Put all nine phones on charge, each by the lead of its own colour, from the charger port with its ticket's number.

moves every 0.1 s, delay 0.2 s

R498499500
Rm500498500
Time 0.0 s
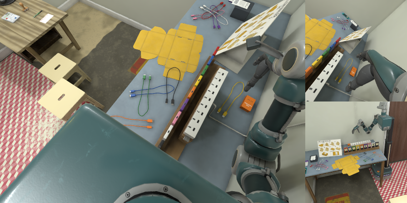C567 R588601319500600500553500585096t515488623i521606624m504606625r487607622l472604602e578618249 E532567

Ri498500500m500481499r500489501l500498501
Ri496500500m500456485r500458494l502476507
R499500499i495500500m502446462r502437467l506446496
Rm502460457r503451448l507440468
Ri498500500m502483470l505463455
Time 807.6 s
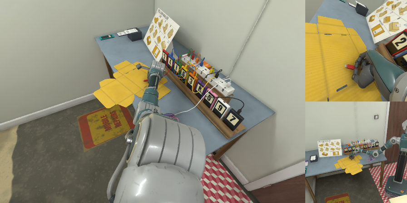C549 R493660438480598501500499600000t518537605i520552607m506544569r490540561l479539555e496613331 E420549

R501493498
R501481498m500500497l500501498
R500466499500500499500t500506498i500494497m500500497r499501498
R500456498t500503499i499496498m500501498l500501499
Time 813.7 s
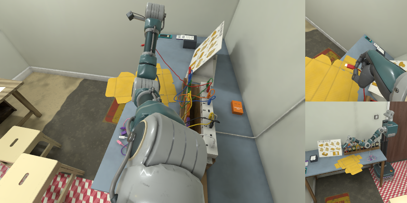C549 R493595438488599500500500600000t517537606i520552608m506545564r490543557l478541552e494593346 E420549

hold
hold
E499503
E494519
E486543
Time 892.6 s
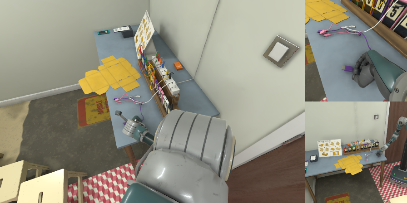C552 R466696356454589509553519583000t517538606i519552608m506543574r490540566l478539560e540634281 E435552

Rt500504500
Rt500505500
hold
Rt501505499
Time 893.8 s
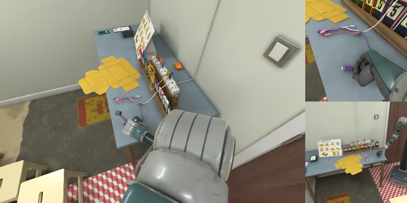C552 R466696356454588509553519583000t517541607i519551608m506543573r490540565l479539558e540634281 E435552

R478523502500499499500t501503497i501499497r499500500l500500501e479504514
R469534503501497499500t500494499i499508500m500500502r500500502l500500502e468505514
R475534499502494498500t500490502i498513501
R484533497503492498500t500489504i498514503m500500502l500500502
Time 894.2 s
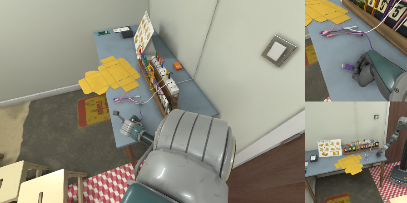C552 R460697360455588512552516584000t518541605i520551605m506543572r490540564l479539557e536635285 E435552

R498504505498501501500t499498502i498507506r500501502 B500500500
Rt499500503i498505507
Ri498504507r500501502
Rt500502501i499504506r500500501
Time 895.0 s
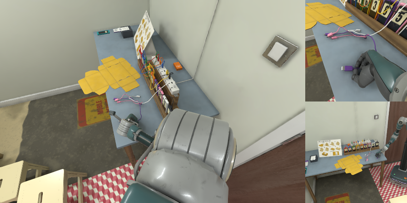C552 R459697361456589514552512585000t518537607i519555608m506543574r490540566l479539560e534635285 E435552

Ri498507505
R502503497
R502502497i498507504
R501502498
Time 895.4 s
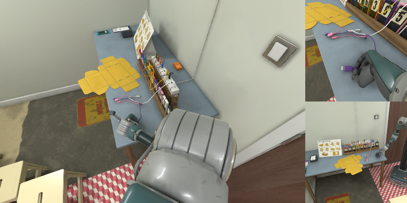C552 R459696360456589513551513585000t518537607i518556609m506543574r490540566l479539560e534635285 E435552

R501501498
R501500498i499506502
Rt500496499i498509501
Rt500494500i498511500
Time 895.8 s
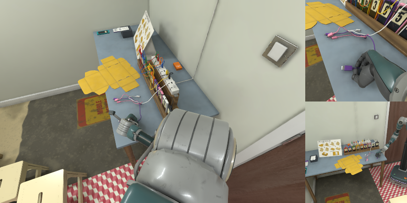C552 R459696360457589513551513585000t518537607i518559610m506543574r490540566l479539560e534635284 E435552

R500500499i498510500
Rt500497500
R500501499500499500500i499504500
R499501500502494499500i499502500
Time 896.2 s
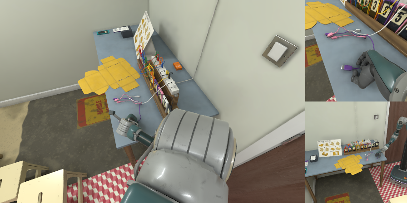C552 R459696360457589513552513585008t518532607i517567609m506543574r490540566l479539560e534635284 E435552

R498501500505488498500i499500500e511494510
R498501500506484497500i500499500
R498501501506484497500i500497500
R498500500505487498500i500497500
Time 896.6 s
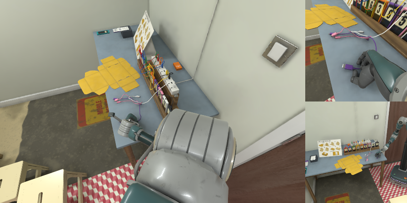C552 R458697360457590512539507592010t518531606i517568609m506543574r490540566l479539560e538634287 E435552

R498500499504490499500i500496499
hold
hold
Ri500499500
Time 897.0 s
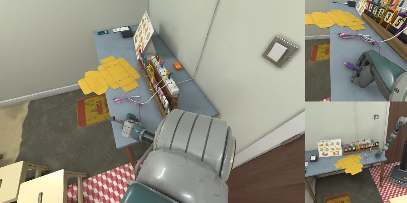C552 R457697360458590510525501597008t518531606i518564608m506543574r490540566l479539560e541632290 E435552

Ri500499500
R500500499500501500500
R499501499501505499500
R499501498501507499500t500504500i501496500
R499500497501505500500i501495500
Rt500504500i501495500
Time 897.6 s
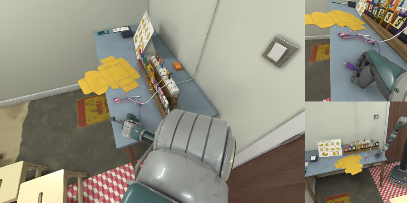C552 R457697360459590513530500596007t518531606i518563608m506543574r490540566l479539560e538633287 E435552

R501500500i500495500
Ri500495500
Rt499501500i500495500
Rt500502500i501495500
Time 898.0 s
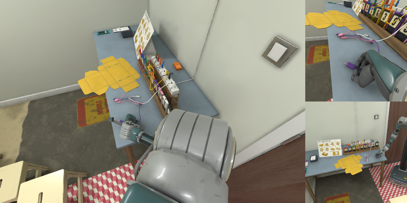C552 R457697360459590514532500595000t518536606i519557608m506543574r490540566l479539560e538634287 E435552

Rt500503500
Rt500503500i500497499
Rt500500499i500498499
Rt501503498i501495497m500500499r500500498l500500498
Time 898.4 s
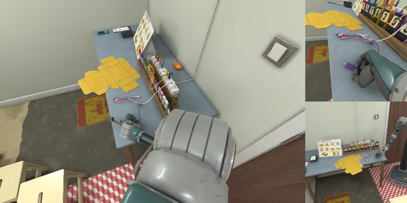C552 R457697360459590514532500595000t518537607i519552608m506543574r490540566l479539560e538634287 E435552

R500500499t501507496i502493495m500500497r500500497
Rt501508496i502492495l501500497
Rt500506497i500494496m500500497r500500497
Rt500503498i499496497m500500497r500500497l501501497
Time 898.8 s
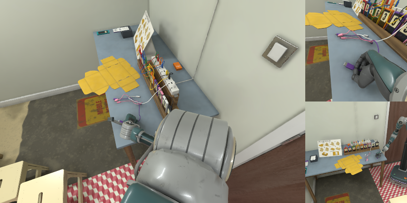C552 R457697360459590514532500595000t518537606i521552608m506543572r490540564l478539558e538634287 E435552

Rm500500497r500500497
Rm500500497r500500497l500500498
Rt500504498m500500497l500500498
hold
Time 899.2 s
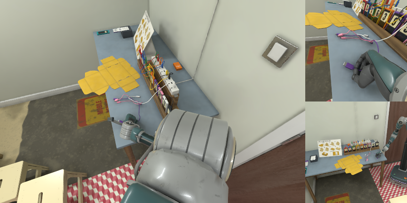C552 R457697360459590514532500595000t518537606i520552608m506543569r490540561l479540555e538634287 E435552

R501493499i500496498m500501498r499501499l500501499
R503484500
R505477501l500501499e511496506
R505475501t501504499i501496498m500501499r500501499l500501499e512495507
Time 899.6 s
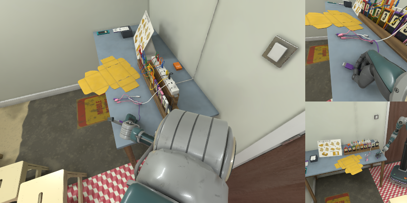C552 R457696360459590514532500595000t517539605i519550607m506544565r490541558l479541553e539633287 E435552

R503482500t501505498i501495497r500501498l500501499
R502492500t501506498i501494497m500500499l500500499
Rt501507497i501494496m500500499r500501499l500500499
R500499499t501508496i501493496
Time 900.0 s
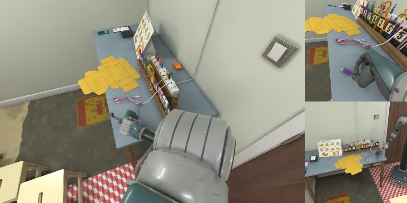C552 R458688361459590514532500595000t518539605i520550607m506545564r490542557l478542552e542632289 E435552

hold
R497505497501499501500t501505497i501497497m500500501r500500501l500500501
R494512496501498504500t500498499i499504499m500499505r500498503l501499504
R492518496502497505500t500492501i498513501m500498508r500500505l501498506
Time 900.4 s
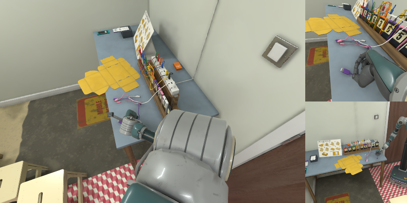C552 R459687361459590514532499595000t517539606i521549607m507545563r490542556l478542551e543632288 E435552

R493520496502498505500t500490502i498514502m500500506r500499504l501498506
R496519497t500493501i498510501m500500506
R499516498501499501500r500500502l500499502
R500509499r500500502l500500502
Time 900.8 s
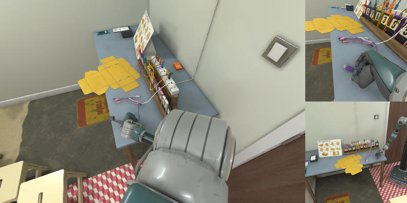C552 R456695359453587515529499596006t517531606i519562608m507544571r490541562l479539558e540633286 E435552

R500504499500500500500i499500500r500499504
Rt500502500i500497499r500499502l501500500
Rt500506499i500494498m500500497r500500499l501500497
Rt500508497i501492497r500500497
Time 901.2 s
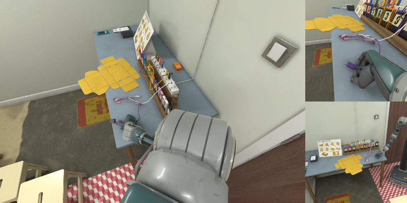C552 R455698360452586515528499596008t518531605i518564607m507544574r490540565l478539560e539634286 E435552

Rt500507498m500500497r500500497
Rt500505499i501496499m500500497r500500497l501500497
Rt500503500i500497500m500500497r500500497
Rt500503500i500497500m500500497
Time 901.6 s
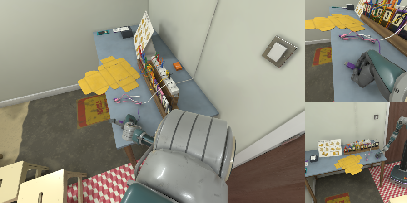C552 R455698360453587515529499596000t518538603i519556604m507544570r490540562l479539557e539634286 E435552

Rt500504499i501496499m500500497r500501497l500500498
Rt500504499i501495499m500500497l500500498
Rt500505499m500500497r500501498l500501498
Rt500507497i501493497m500501498r499501498
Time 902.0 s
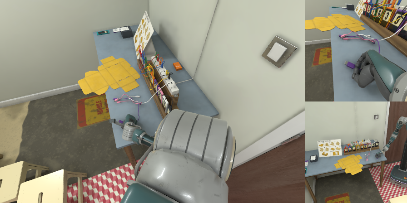C552 R455698360453587515529499596000t519540604i519556605m507544566r490541559l479539554e539634286 E435552

Rt501512493i502488494l500501499
Rt501513492i502487493m500501499r500501499l500501499
Rt501514492r500501499
Ri503486493l500501499
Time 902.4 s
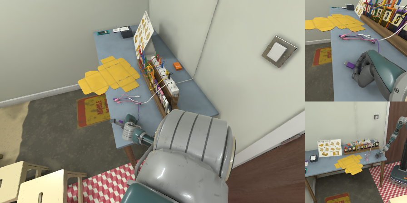C552 R455698360452587515529499596000t518540604i519556606m507545564r490542557l479540552e539634286 E435552

R500503498i502486492m500500499r500501499
hold
hold
R501491499e506498505
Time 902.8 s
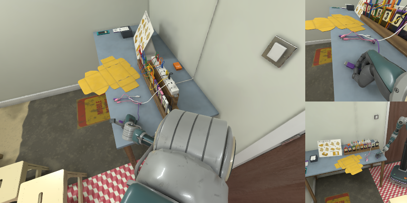C552 R455698360452587515529499596000t518540605i519555607m507545563r490543556l478542551e539634286 E435552

R502478500e511496507
R504462503500499499500t502512493i502488493e516493510
R509453505499499497500t502513493e519490515
R516446511498498493500t502514492i502487492e522485525
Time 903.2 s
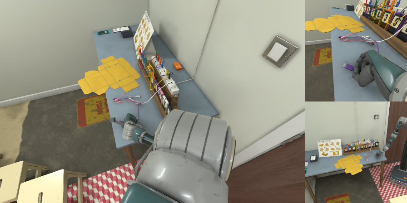C552 R456694360453587515529499596000t518542604i520553606m507545562r490543556l478542551e542633287 E435552

R522443516497496490500t502515491i503486491e522481534
R528445520496495487500e523476540
R532451522496494485500i503486491
R522469515498496490500
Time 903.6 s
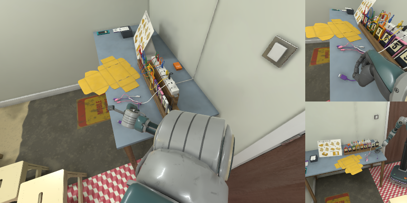C552 R463670365462592511525499597000t518543605i519552607m507545562r490543556l478542551e552625300 E435552

R508488505499498496500t502509494i502491494m500501498r499501498l500501498
Rt501504497i501496497m500501497
Rt500499500i500501500r500501498
Rt500498500m500499502r500500501l500499501
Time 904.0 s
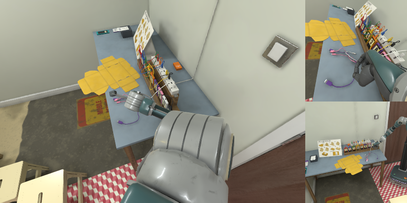C552 R471660370472596506520500598000t517543605i519552607m507546561r490543555l478542550e555620306 E435552

Rm500499504r500499503l501499503
R499507493500501502500t500498500i500501500m500499505l501499503
R498517485501503505500t500494501i499506501m500499506r500498506l501498506
R496529475502505506500t500490501i499510501m499501507r500498508l501498506
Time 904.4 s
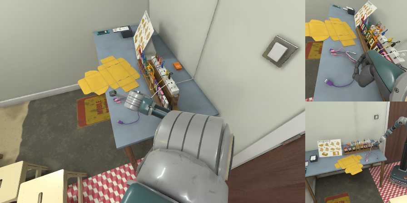C552 R471660370472596506520499598000t517540605i519554607m507545563r490543556l478542551e555621305 E435552

R494537469502505506500t500491501m500500506r500499504l500499503e497515466
R492541470501504506500m500501504r500500502l500500502e494513468
R491541478501503505500m500499504r500500502l500500502e491512473
R490537488501502504500e487511483
